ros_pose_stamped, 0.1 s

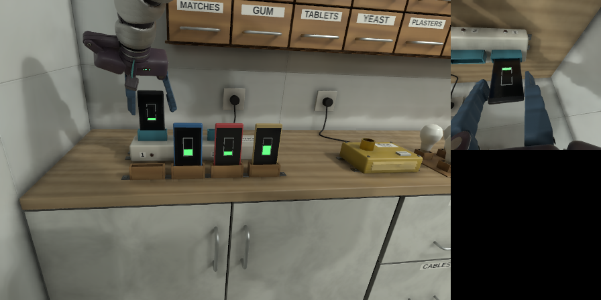R 890 -21 1024, 50 -28 -82, 52 85 3, 93. Camera 264 410 1206, 54 -75 -38, -80 -60 5
pose: {position: {x: 0.8896, y: -0.0209, z: 1.0238}, orientation: {x: 0.263, y: 0.917, z: -0.067, w: 0.291}}
gripper: {position: 0.0932}

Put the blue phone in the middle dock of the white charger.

pose: {position: {x: 0.8869, y: -0.0194, z: 1.0260}, orientation: {x: 0.263, y: 0.917, z: -0.068, w: 0.291}}
